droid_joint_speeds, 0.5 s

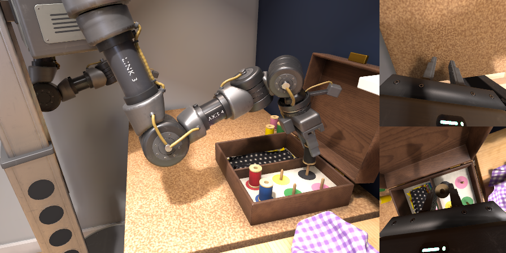R joints 7 10 15 107 38 -94 -24, 480 -482 116, 36 -19 -91, -46 -89 0, 29. L joints -20 -7 -11 128 -15 -98 -20, 304 127 72, 18 -16 -97, -67 -74 0, 31. Torso joints 835. Camera -60 -784 461, 47 76 -44, 83 -55 -6

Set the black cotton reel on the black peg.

[0.02, -0.16, 0.16, -0.13, -0.05, 0.19, -0.15, 1.00, 0.00, 0.00, 0.00, 0.00, 0.00, 0.00, 0.00, 0.72, 0.000]
